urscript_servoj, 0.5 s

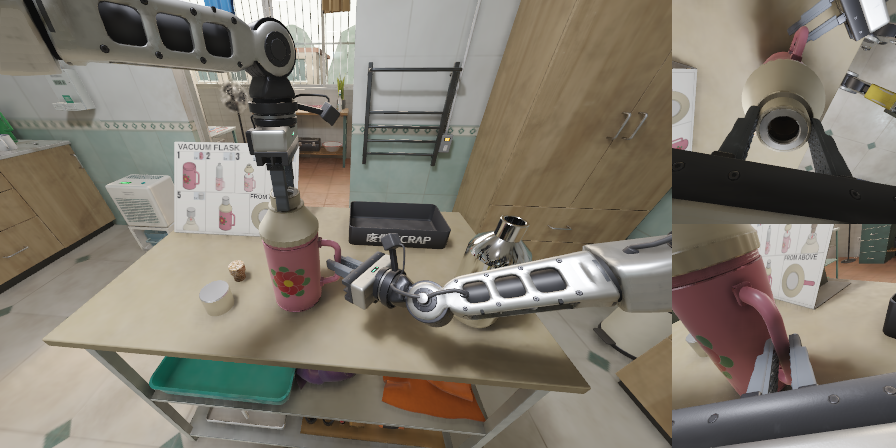R joints 91 29 -123 110 -38 -34 -51, 491 49 105, 59 78 -20, 79 -61 0, 13. L joints 131 24 -123 80 129 -86 140, 486 139 263, -1 0 -100, -99 -12 1, 53. Torso joints 350. Base. Head 6 33. Camera 129 9 443, 83 9 -55, 11 -99 0
servoj([1.5915, 0.5130, -2.1480, 1.9130, -0.6700, -0.5903, -0.8928]) # right
rq_move(224) # right
servoj([2.2899, 0.4157, -2.1394, 1.3903, 2.2562, -1.5018, 2.4452]) # left
rq_move(133) # left
set_torso([0.350])
set_base([0.000, 0.000, 0.0000])
set_head([0.1070, 0.5795])

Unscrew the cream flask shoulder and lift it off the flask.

servoj([1.5921, 0.5147, -2.1481, 1.9121, -0.6734, -0.5840, -0.8922]) # right
rq_move(255) # right
servoj([2.3332, 0.3934, -2.1997, 1.3876, 2.3054, -1.4772, 2.7890]) # left
rq_move(163) # left
set_base([0.000, 0.000, 0.0001])
